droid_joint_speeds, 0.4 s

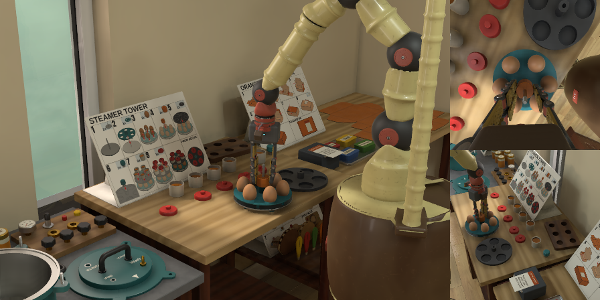R joints 15 -4 39 113 0 32 74, 422 -107 85, 0 0 -100, -100 0 0, 38. Torso joints 226. Base. Camera 75 1824 928, 22 -91 -36, -97 -24 0

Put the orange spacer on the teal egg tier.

[0.00, 0.01, 0.01, 0.00, 0.00, -0.01, 0.00, 0.60, 0.000, 0.000, 0.000, 0.000]
